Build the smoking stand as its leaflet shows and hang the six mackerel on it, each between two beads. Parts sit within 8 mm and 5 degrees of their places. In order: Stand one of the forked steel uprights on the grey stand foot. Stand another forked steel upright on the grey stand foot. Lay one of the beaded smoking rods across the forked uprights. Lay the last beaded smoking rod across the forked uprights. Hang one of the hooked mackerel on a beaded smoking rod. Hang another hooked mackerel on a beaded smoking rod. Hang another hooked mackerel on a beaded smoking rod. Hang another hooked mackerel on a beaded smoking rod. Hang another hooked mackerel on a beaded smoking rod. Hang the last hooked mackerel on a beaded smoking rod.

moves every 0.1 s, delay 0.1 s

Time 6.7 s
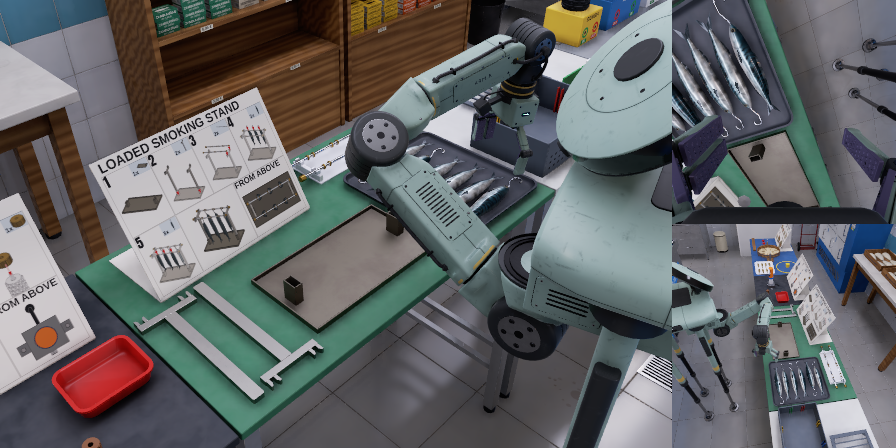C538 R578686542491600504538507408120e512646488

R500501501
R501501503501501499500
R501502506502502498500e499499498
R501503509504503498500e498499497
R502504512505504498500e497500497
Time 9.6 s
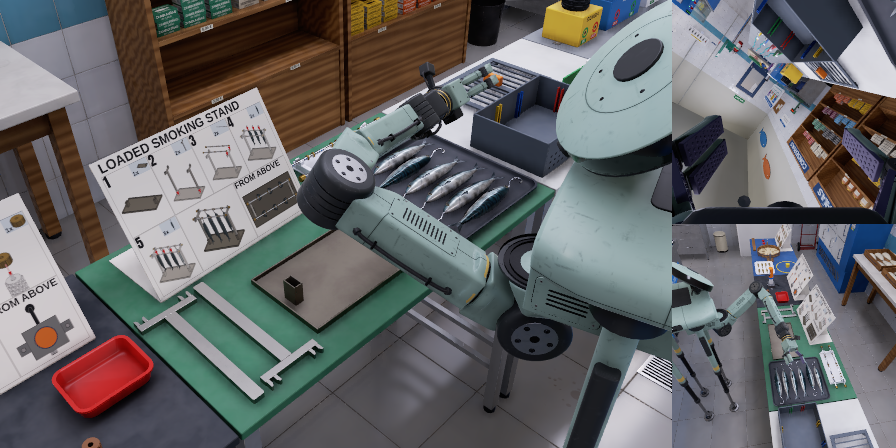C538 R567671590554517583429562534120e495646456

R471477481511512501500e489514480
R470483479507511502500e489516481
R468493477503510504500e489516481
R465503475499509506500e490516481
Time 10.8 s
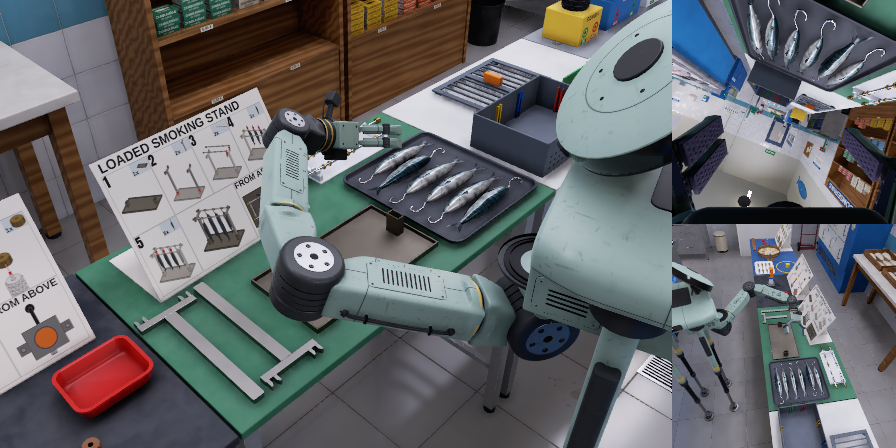C538 R516681554570541559428537559120e484665428

R432537461478486511500e499512483
R432535457478484510500e500512483
R432532453478482510500e501511483
R436529452479480509500e501510484
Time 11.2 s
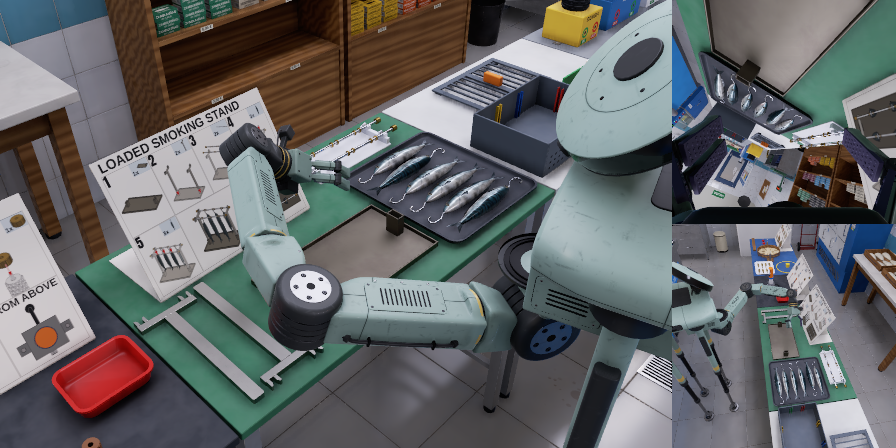C538 R483700535547572551412538529120e484671419

R440526450480479508500e501510485
R443523447480479507500e502509486
R448520446481479507500e502509487
R453517447483479506500e503508486
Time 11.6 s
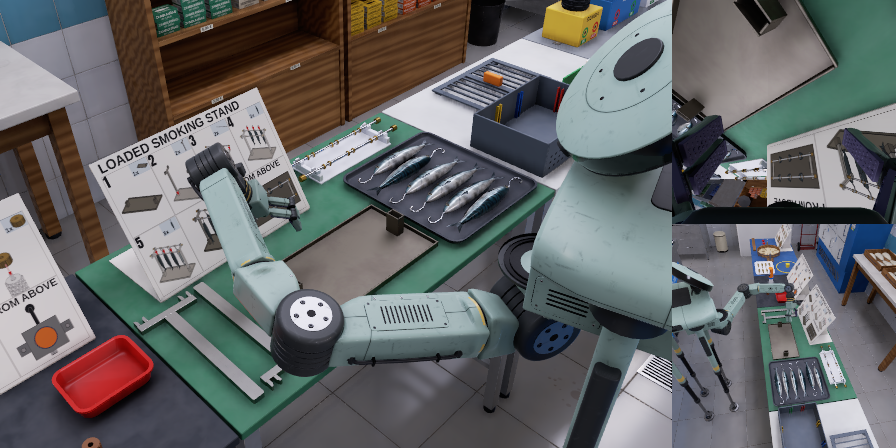C538 R457712512525589537405530492120e485676412

R459513450485479505500e502507489
R464511452486480505500e502507490
R469509454487482505500e502506491
R475508458488483504500e502506492
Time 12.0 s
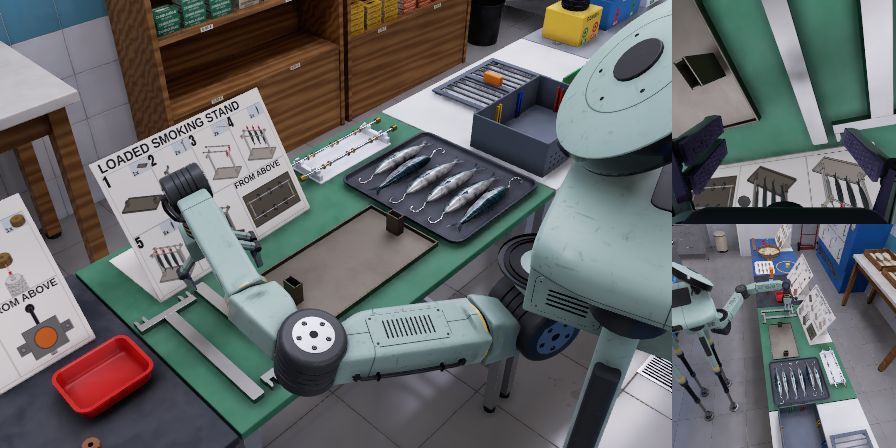C538 R441718492511597523409519462120e486679407

R480506464490485503500e501504495
R483504469492487502500e501503496
R486503473493489502500e502504495
R491502480494491502500e501503497
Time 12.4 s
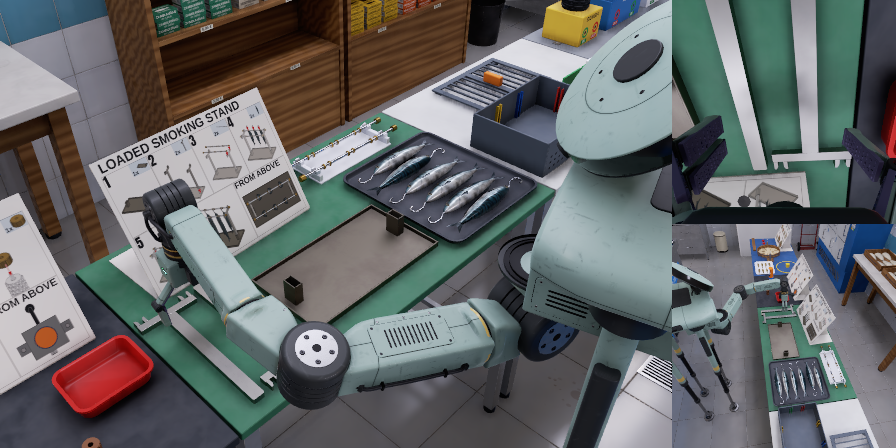C538 R430721474503600508420507440120e487682403

R494502485496493502500e501503496
R496501491498496501500e501502497
hold
hold
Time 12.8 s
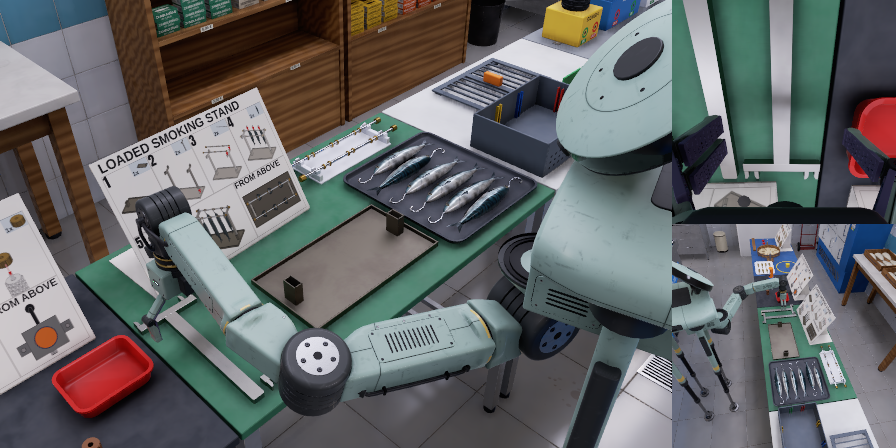C538 R427722466500600501428501431120e487683402

R500500500
hold
R500500500500500500460
R500503501500500500460
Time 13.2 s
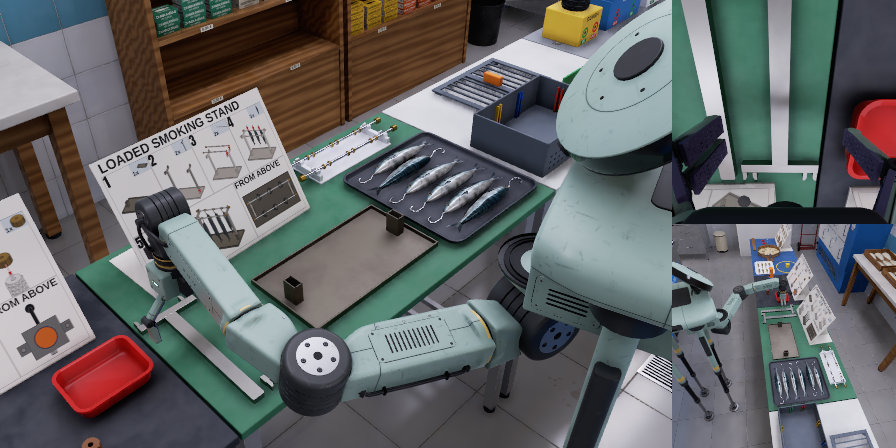C538 R427722465500600500428500430120e487683402

R501508502499500500460e501500499
R502515503499500500460e502497497
R502520503500500500460e502499496
R502519502500500500460
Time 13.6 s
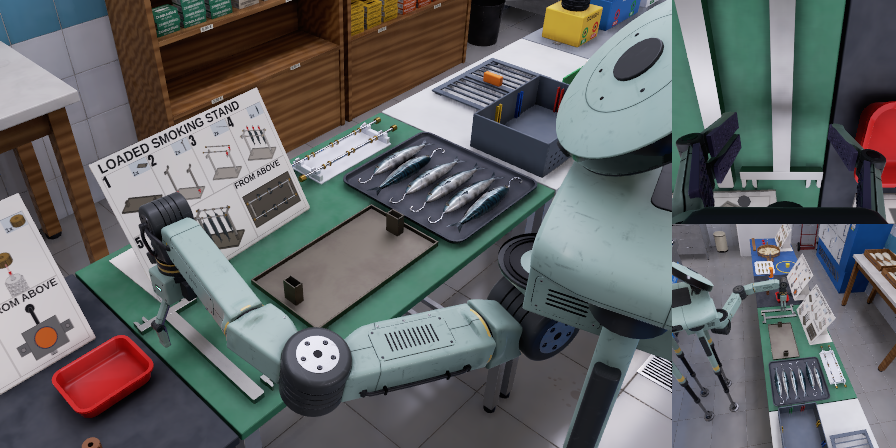C538 R427725466500600499428500430096e487682402

R501515501500501500460
R500508501500501500466
R500503500500500500500
hold
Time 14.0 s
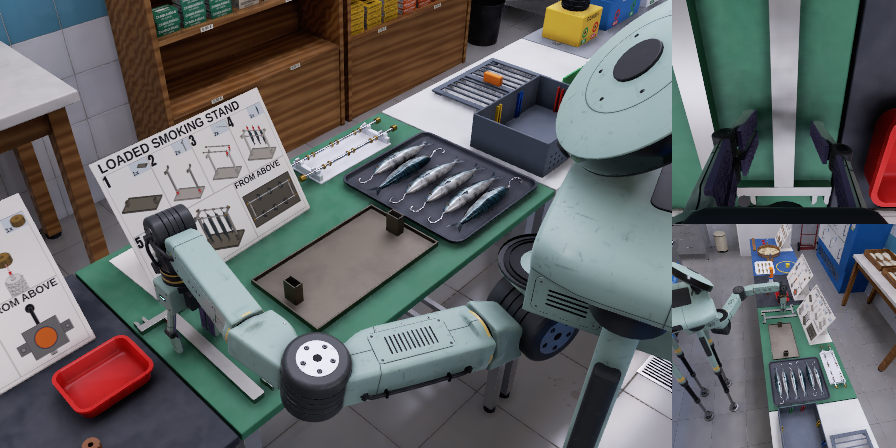C538 R427732467500600499428500431055e487684401

R500500500500500500460
R500500500500500500460
R500500500500500500460
hold
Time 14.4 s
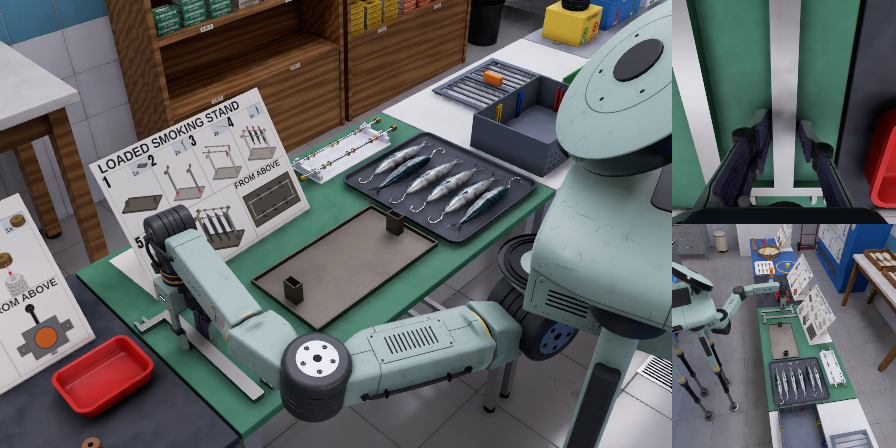C538 R427732467500600499428500430029e487684401

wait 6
R500500501
hold
hold
R500499500
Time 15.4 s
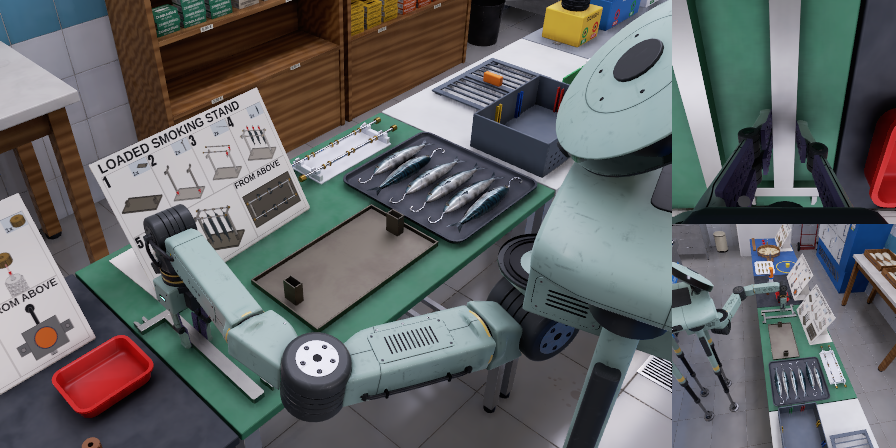C538 R427732467500600499428500431025e487684401

R501493500
R502487500500502500500
R505481498501506501500
R509478496501510501500
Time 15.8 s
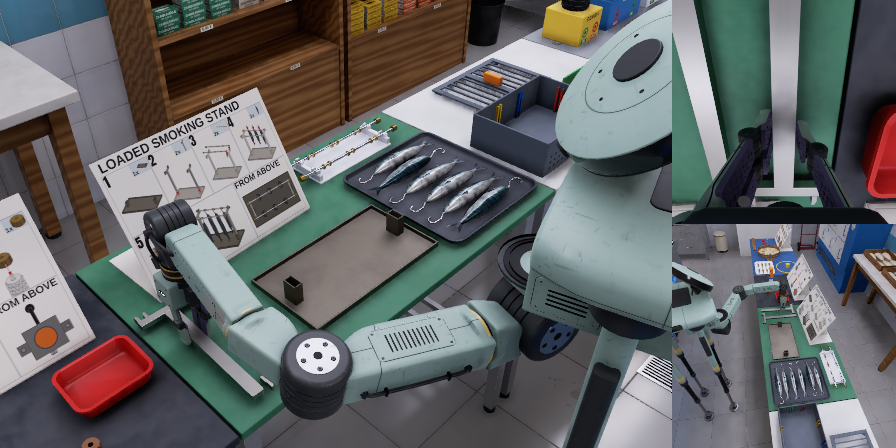C538 R428729467500600499427500431025e487683401

R514480494501516501500e509484485
R518485492501521501500e511482482
R520488491502524500500
R522488492503524499500
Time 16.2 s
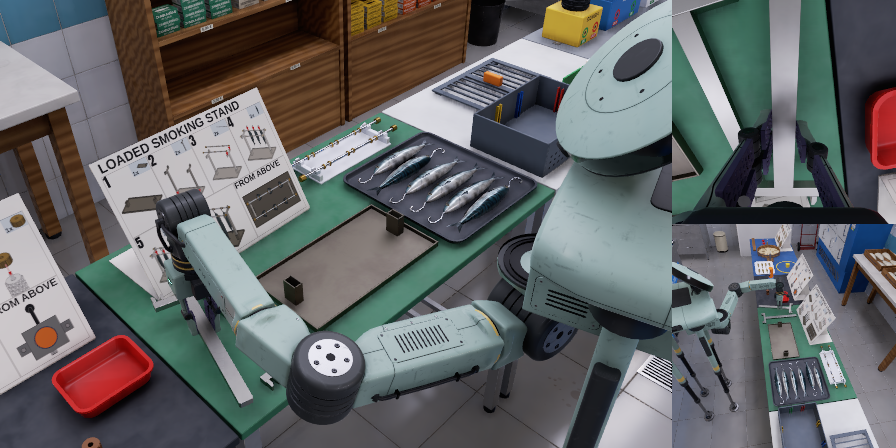C538 R433722465497600501413498450025e491677395

R523488493503525499500
R523488493502525498500e511494484
R524487494502524497500e511487487
R525486496503524496500e510488489
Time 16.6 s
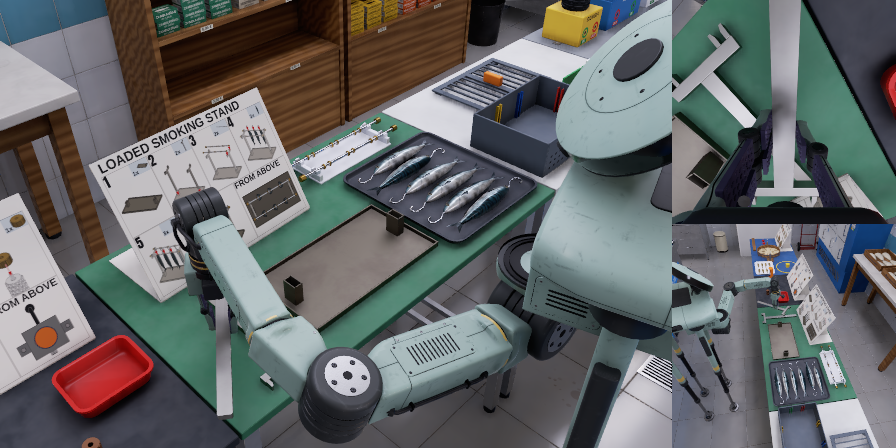C538 R444716461501600506400501490025e496676387

R527485498504524495500e510488490
R528484499504524494500e508486494
R530482501505524492500e508483496
R532480505506523491500e505486499
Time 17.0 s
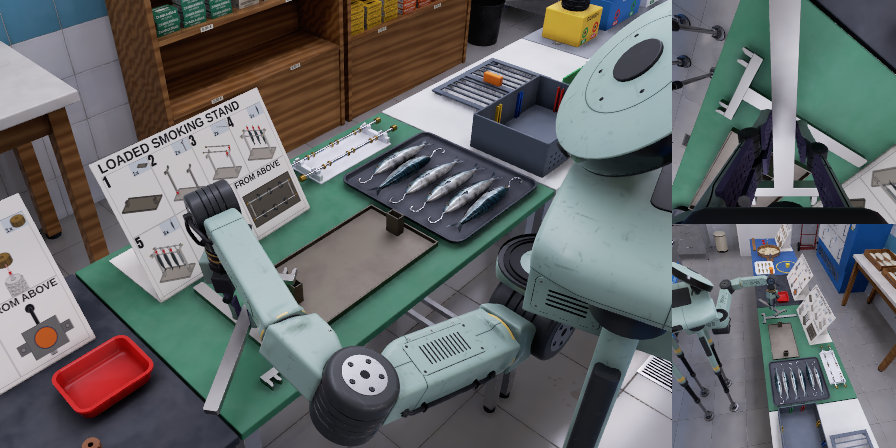C538 R455711460509599510403507522025e500670382

R533478508507521490500e501495501
R535477512508520488500e500493503
R537476517510518486500e497495506
R539473521511517485500e493502508
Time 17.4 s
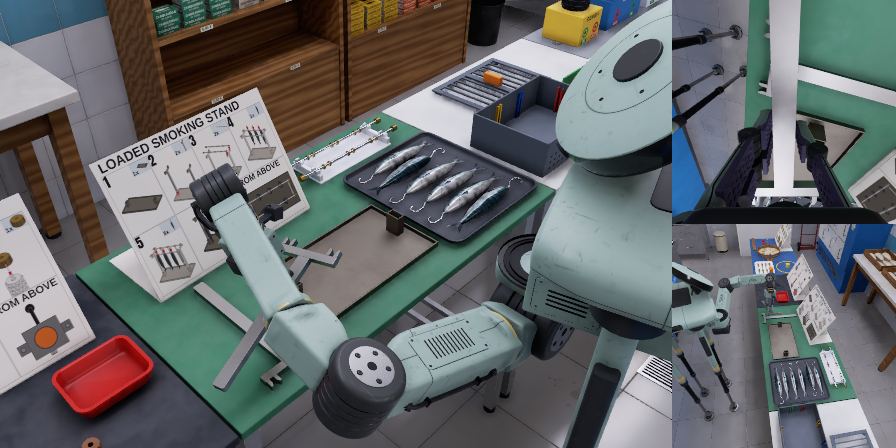C538 R472700464531594516420517557025e502666382

R539473525513514484500e489509511
R539472529514512483500
R539471534516510482500
R539471537517507481500
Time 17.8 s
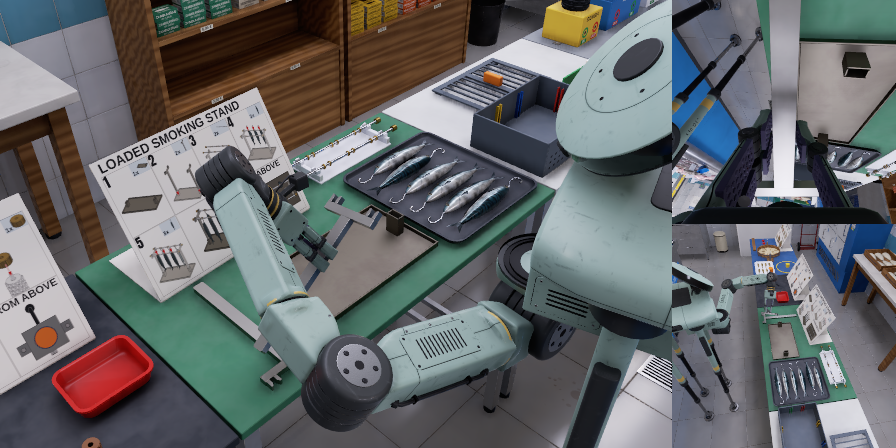C538 R489689476555580524438519576025e498669386

R537473540517505481500e486521516
R535473543518503482500e486522518
R535474547519500482500e485533520
R532476549519498482500
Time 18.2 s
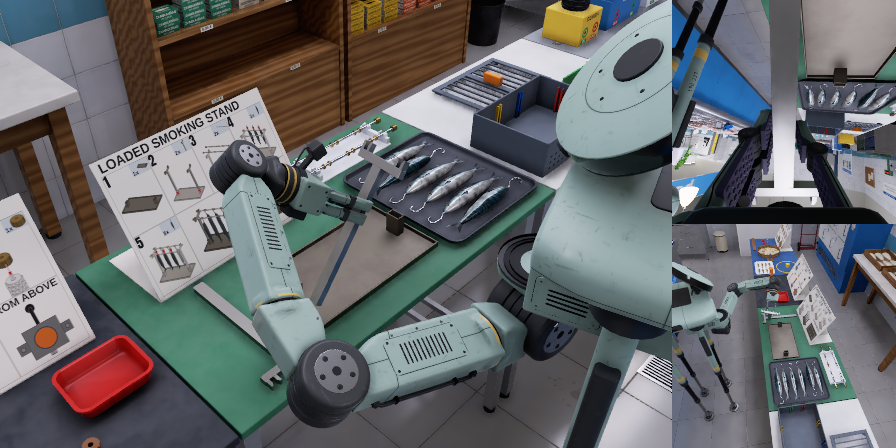C538 R505677493575555538448513585025e492678393

R529478552518496482500
R527480555518494483500
R523485557516491485500e492530524
R520489560515489486500e493527527
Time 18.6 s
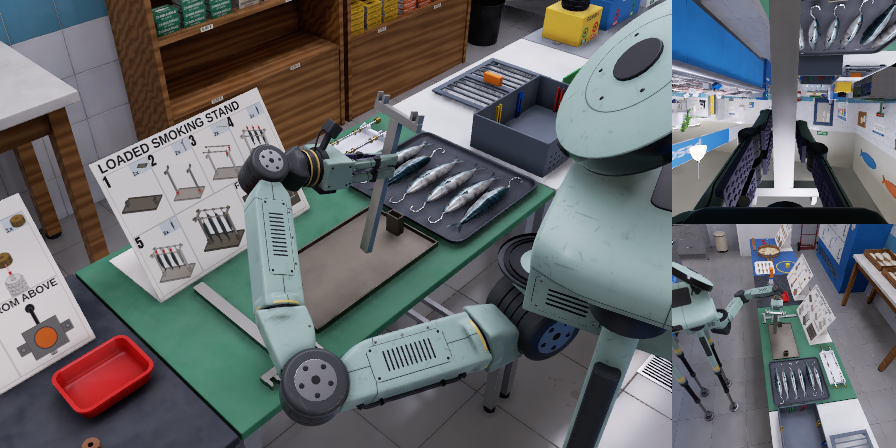C538 R517668516582523553445502584025e486693403

R515496558511488489500e494522527
R511503555508487491500e496519524
R506510539505490493500e499517514
R502514519502495496500
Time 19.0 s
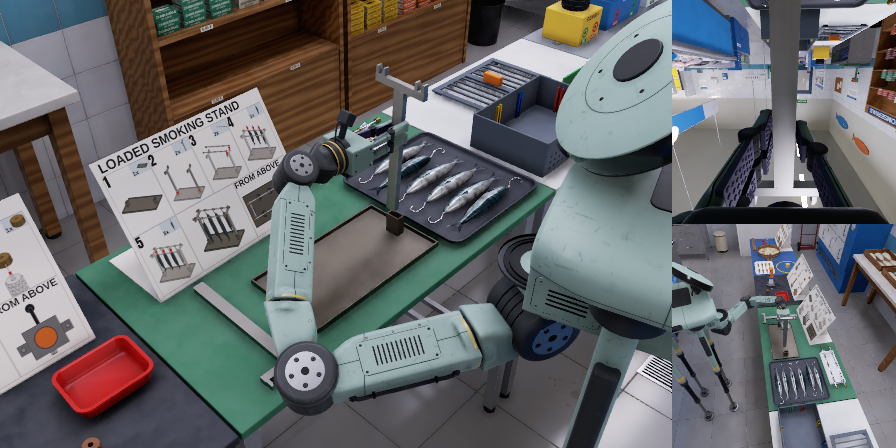C538 R524668540574503568432499574025e484702415

R499510507
R500504502
R500500501500499500500
hold
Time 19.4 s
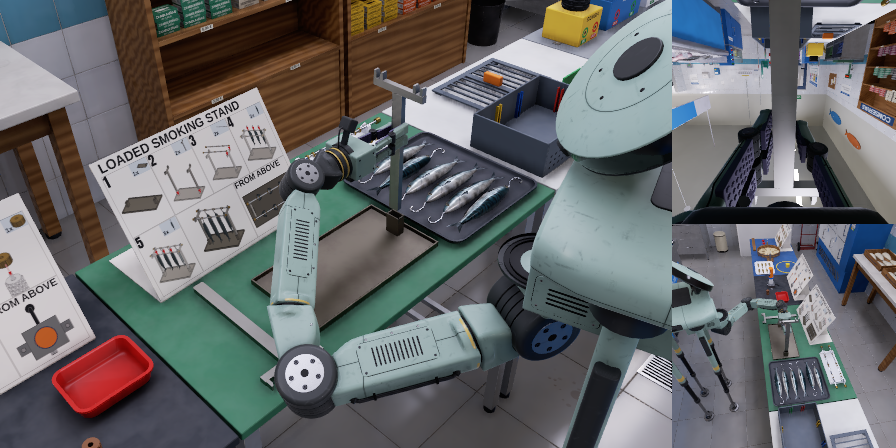C538 R524672543572500570430500572025e484706416

R500500500
hold
R500502500
R500504500
R501508500
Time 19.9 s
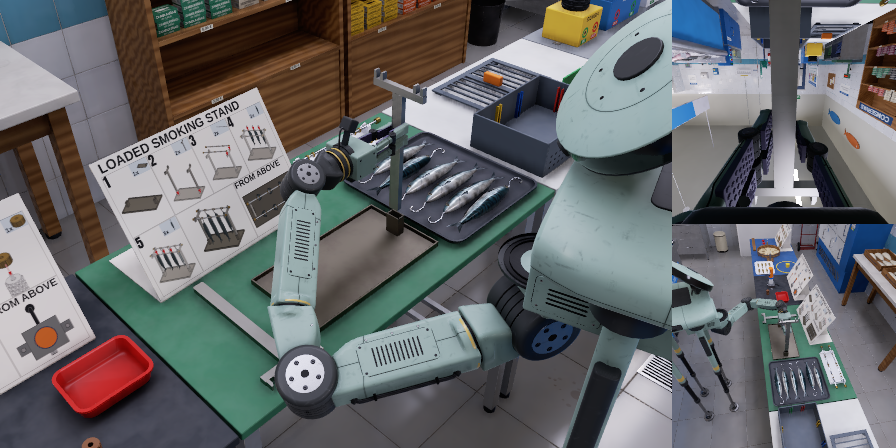C538 R524672543571500570430500571025e484706416

R501510500
R500511500
R500511499
R500514499
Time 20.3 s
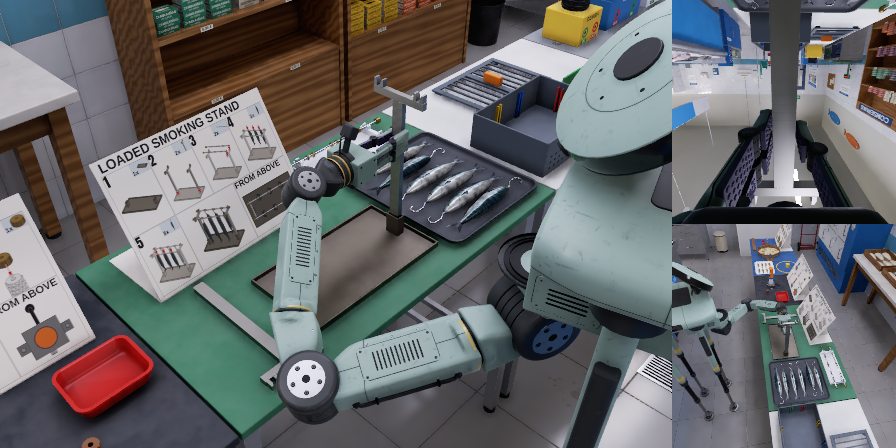C538 R524676543571500570430500571025e485709416

R500518501
R500520501
R500519500
R500514500
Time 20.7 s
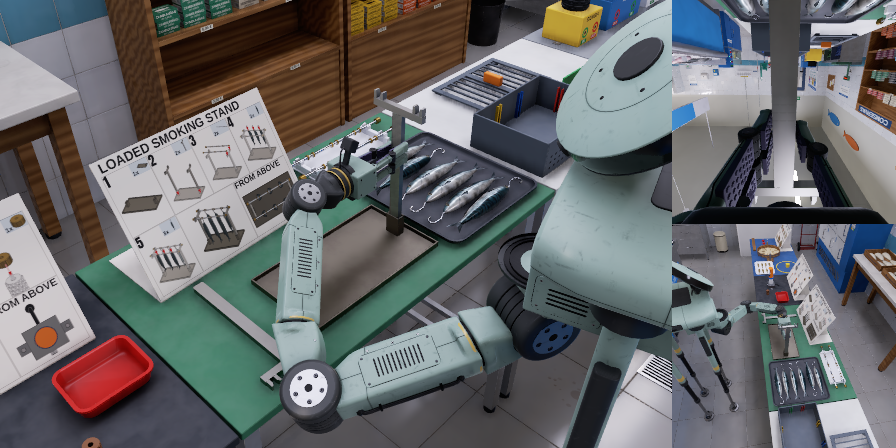C538 R524683543571500570430500571025e486714415

R500508500
R500504500
hold
hold
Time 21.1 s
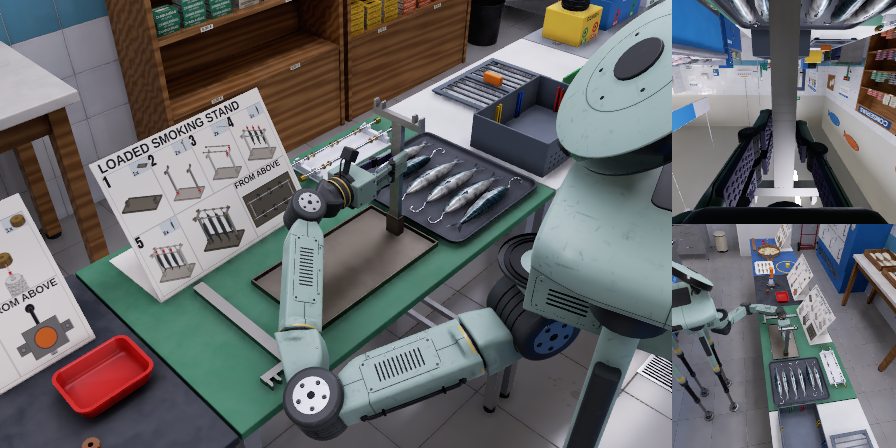C538 R524688543571500570430500571025e487717414

R500500500
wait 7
R500500500500500500525
hold
hold
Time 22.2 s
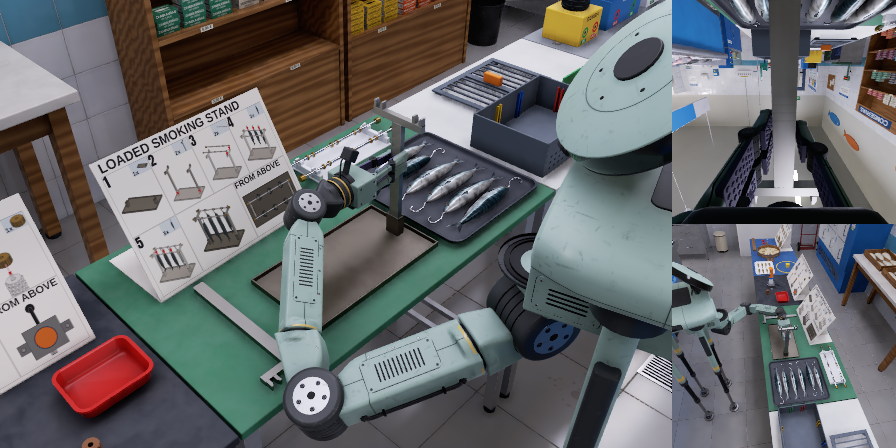C538 R524688543571500570430500571025e487717414

hold
hold
hold
hold
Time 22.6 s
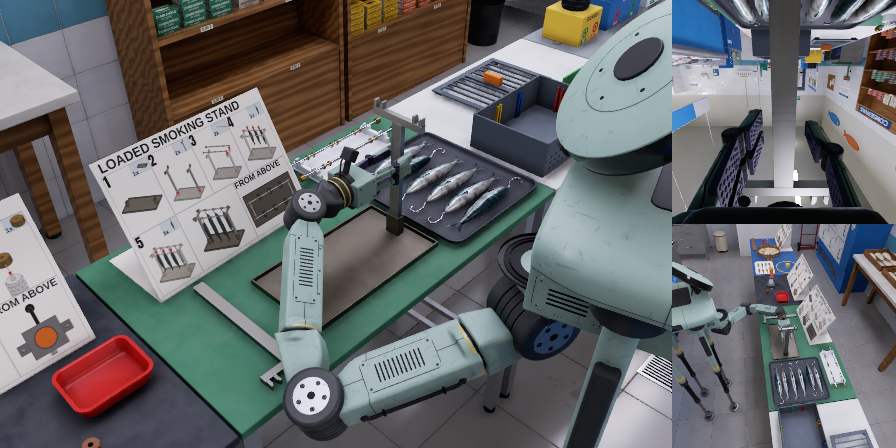C538 R524688543571500570430500571050e487717414

R497500497
R492501492
R485502485500501502500
R481502480500502504494
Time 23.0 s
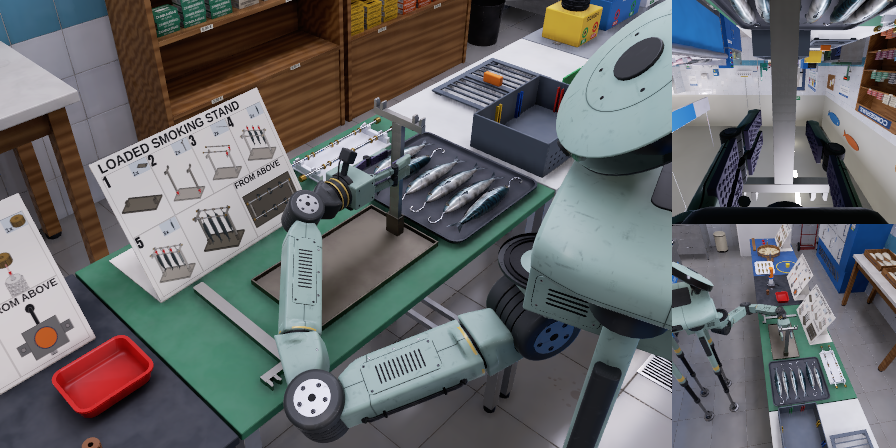C538 R522688541571500570430500571050e488717413

R481504478500503508500
R485506478500506513500
R489508480500508518500
R492509481501509522500
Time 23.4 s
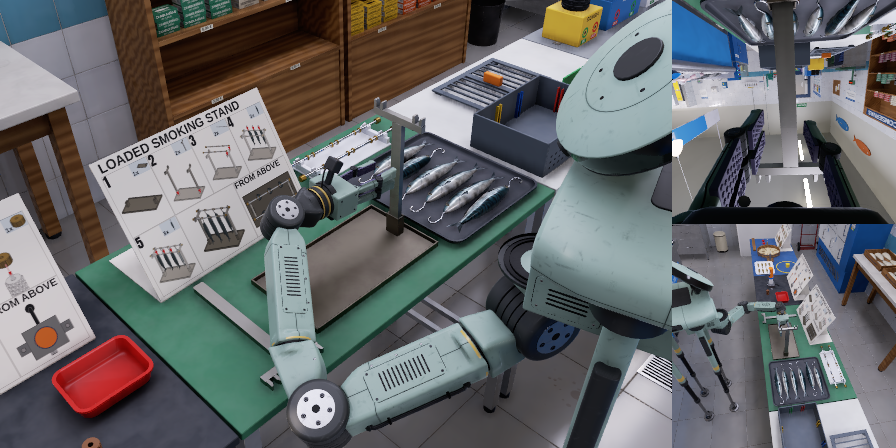C538 R515690532574509567434492575044e488715408

R493511482501509524500e495475497
R493511481500510524500e495473497
R491511481500510523500e496475498
R490511480500510524500
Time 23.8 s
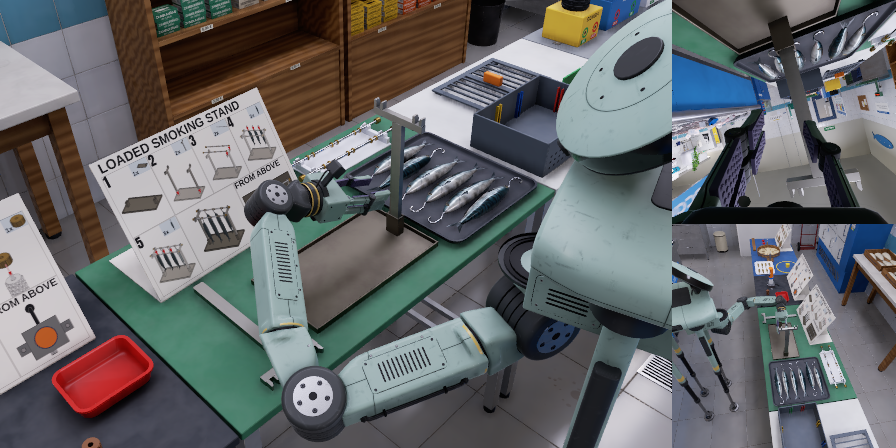C538 R511694523575534557451471582044e486706407

R488511479500510524500
R487511478500510524500
R485512478499510523500
R483512477499510523500
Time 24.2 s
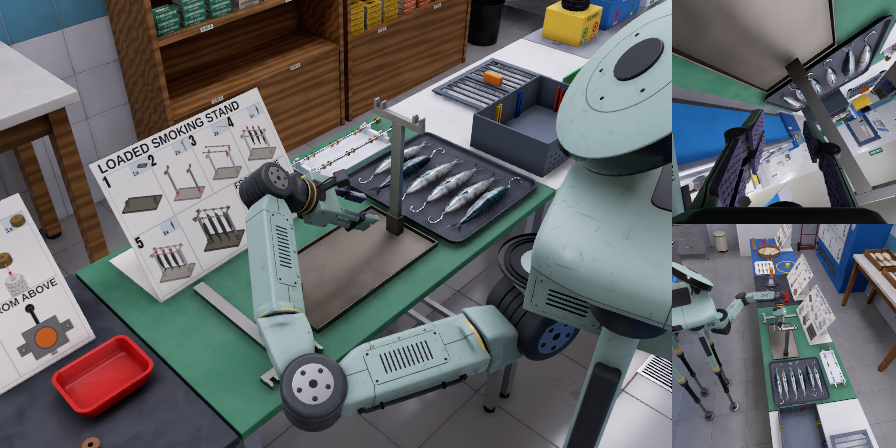C538 R506699514566559546477457587044e486697404

R481512476500510523500
R478513474499511523500
R475513473499511523500e506486486
R473513472499511523500
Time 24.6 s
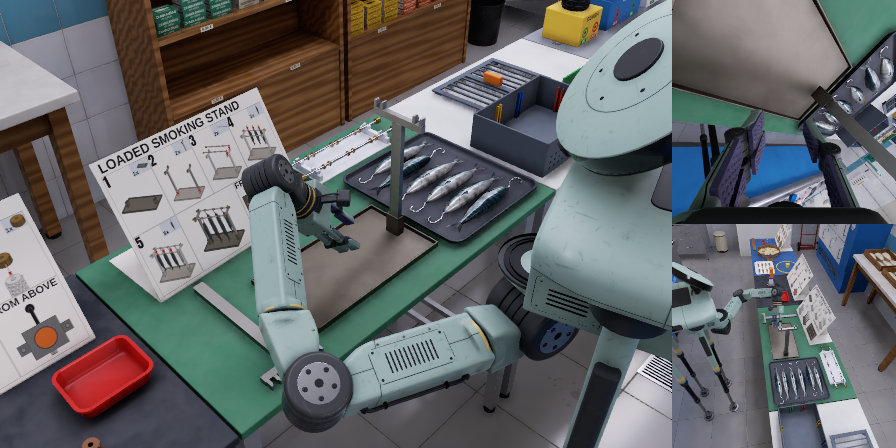C538 R499704505551577538502454589044e488691400

R469513470499511523500
R466513469498512522500
R465512468498512522500
R464511467498511523500
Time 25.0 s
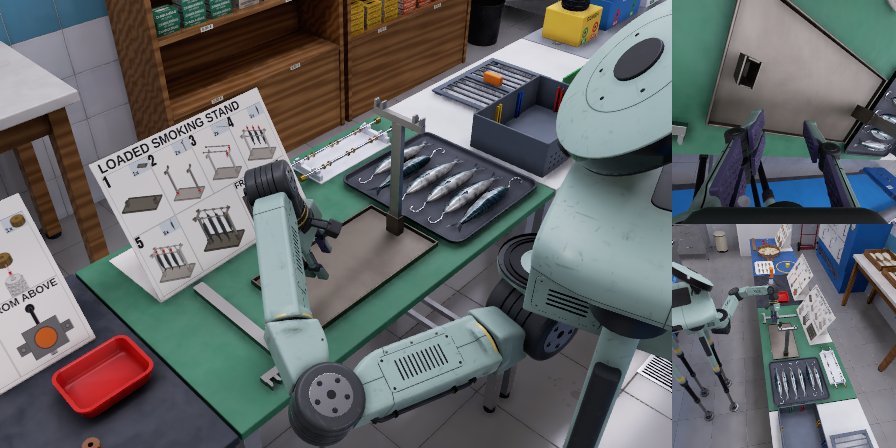C538 R486709492528591531532461586044e491689392

R464510467498511523500
R464509468498512523500
R466509470498511522500
R469508471498510521500
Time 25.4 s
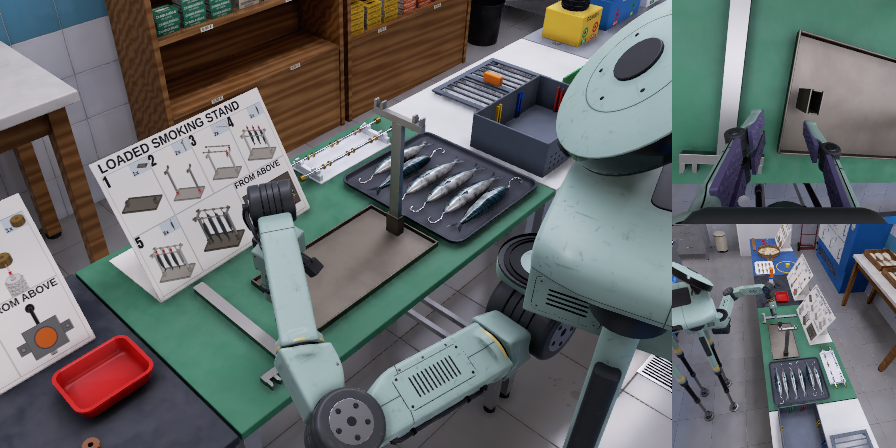C538 R469715476497597525560481578044e498690382

R477510480498507517500
R485515492499504510500
R491515498499502505500
R497507500
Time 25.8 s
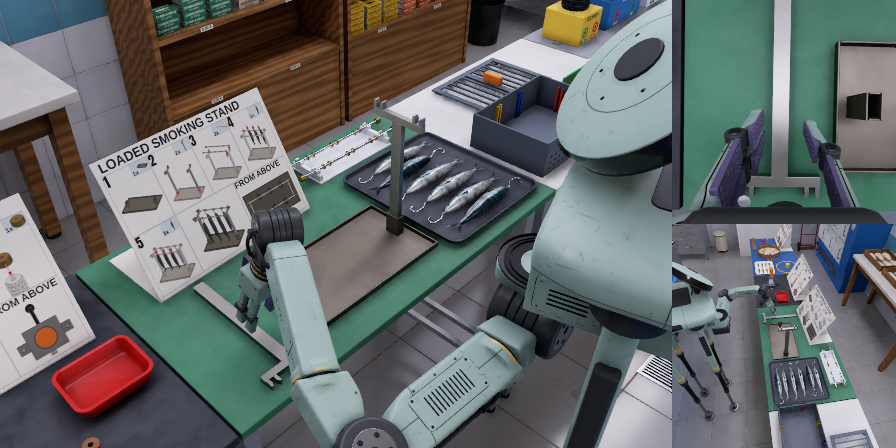C538 R458719467477594525571499571044e504695374

hold
hold
hold
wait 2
R499501500
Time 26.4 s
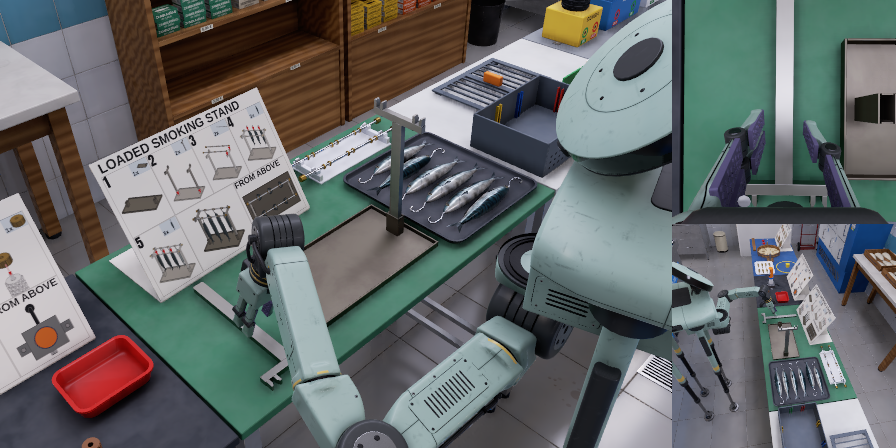C538 R458721467475594524571501570044e504695374

hold
hold
R500501500
R499505501
R497510503500500499500
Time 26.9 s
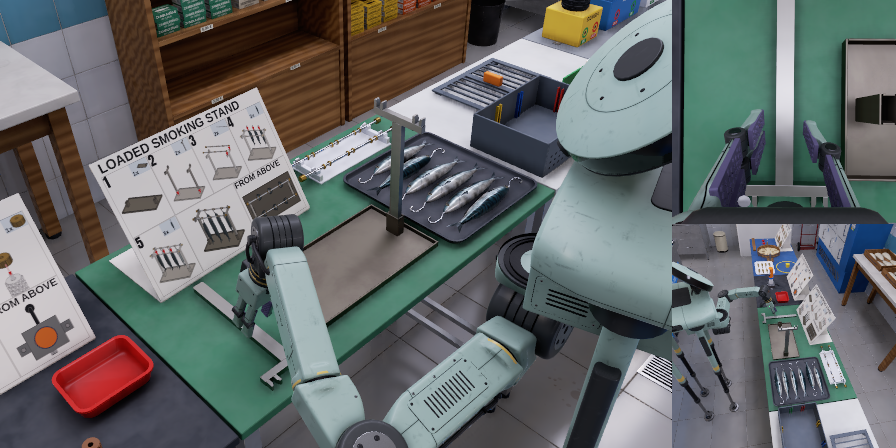C538 R457722467475594524571501570044e504695374

R495514506
R495517506
R496515504
R497510502
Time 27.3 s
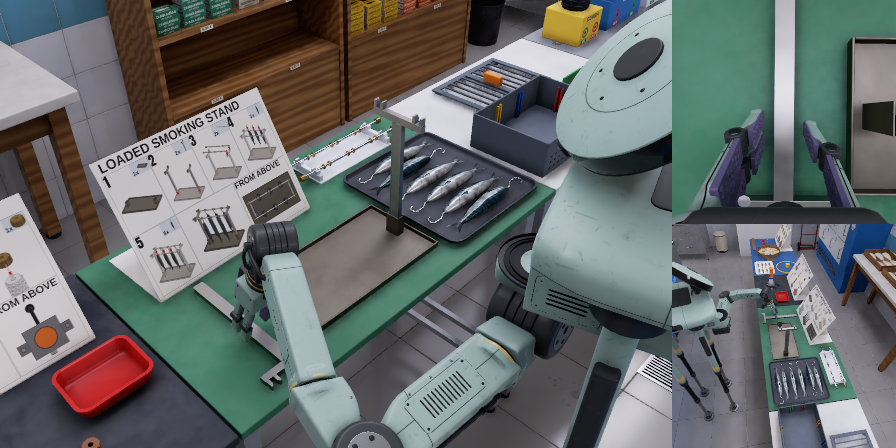C538 R456726469476594524571500570044e503698376

hold
R500501501
R500500500500500500460
R500500500500500500460
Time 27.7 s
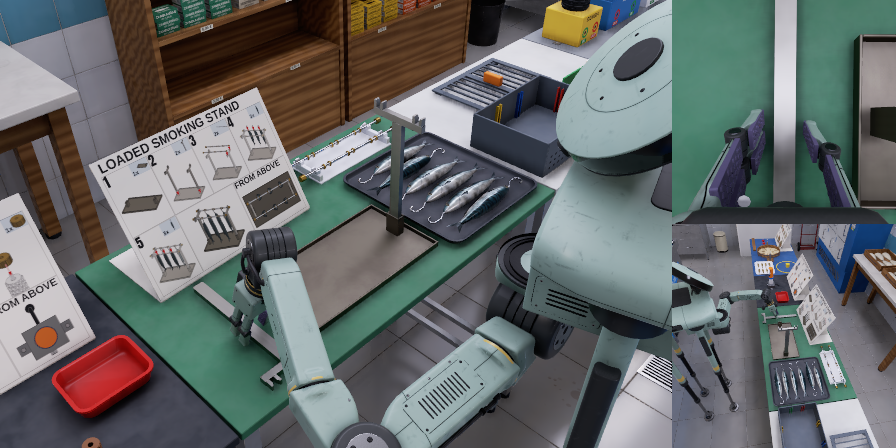C538 R455730470476594524571500570044e503699376

R500500500500500500460
R500500500500500500461
hold
hold
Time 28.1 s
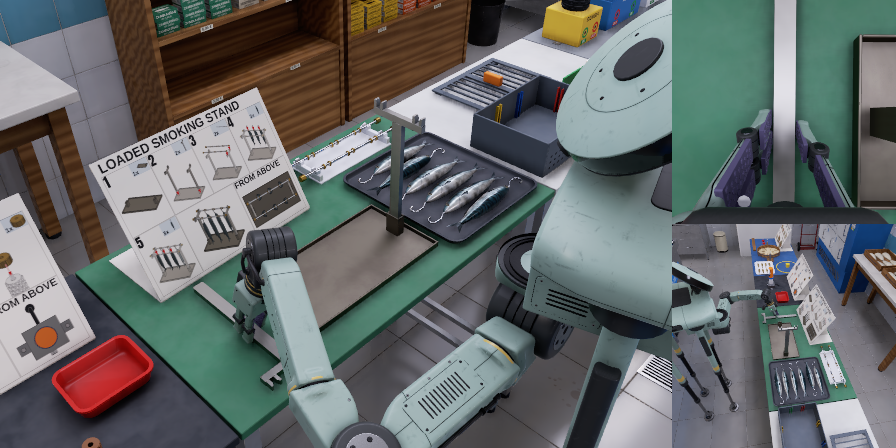C538 R455730470476594524571500570025e503699376

hold
hold
hold
hold
R500493500
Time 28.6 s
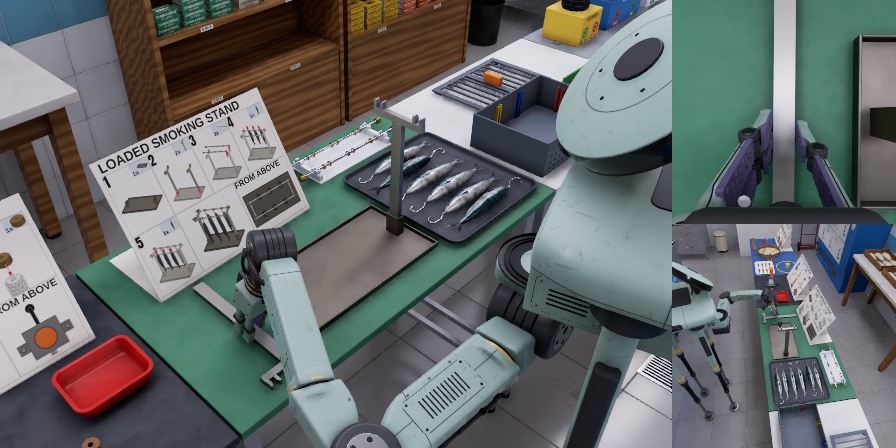C538 R455730470476594524571500570025e503699376

R501485500500500499500
R504475502500497496500
R507468505501493491500
R510466508501489485500
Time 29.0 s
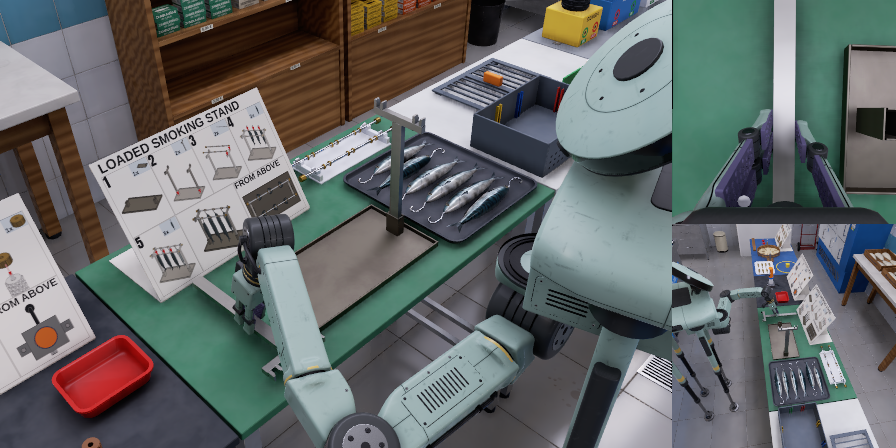C538 R455724470478595524570498572025e502696377

R512468510501486482500
R513468511501485480500e490467516
R511469511501485479500e492466516
R510469510502484479500e494471515
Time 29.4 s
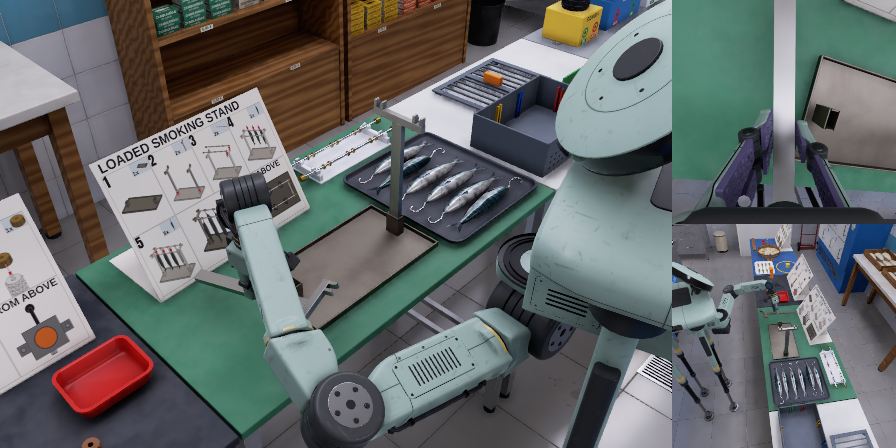C538 R461708475502597523549479585025e496684384

R509470510502484480500e498472511
R508471510502484480500e498477511
R508471510502484479500e496487512
R507472510502485479500e495493512
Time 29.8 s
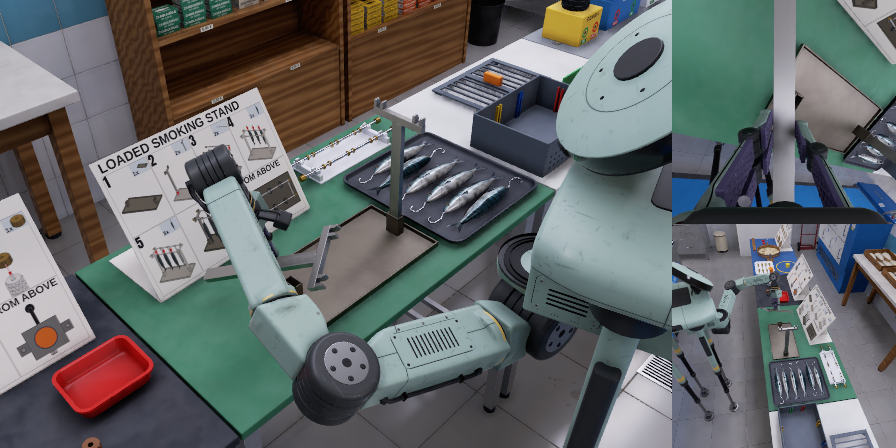C538 R465696479526592529518466592025e495672390

R506472510502485479500
R506473509502485479500
R506476508502485479500
R505477508502485479500
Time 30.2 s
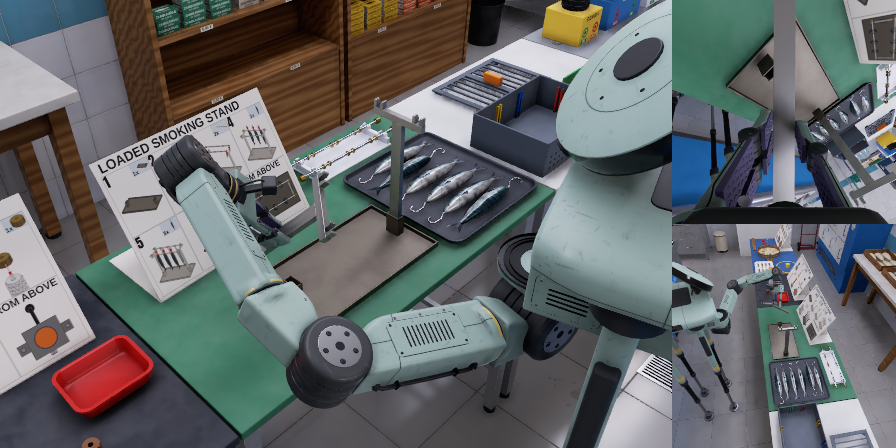C538 R468684483546580539485464592025e493670395

R504478508502486479500
R503480507502486478500
R502483506501487478500e500504498
R501485505500487477500
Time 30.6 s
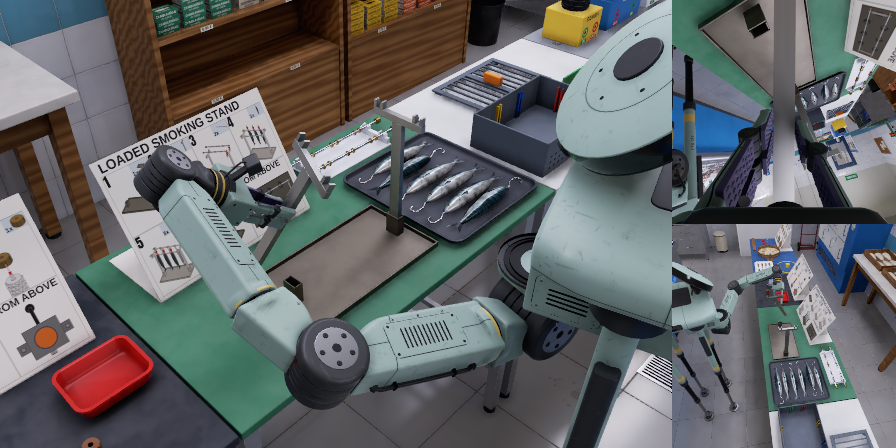C538 R469675487560561552455472585025e492671396

R501488505500488478500
R500493503499488478500
R499499502499490480500
R499506501499494486500
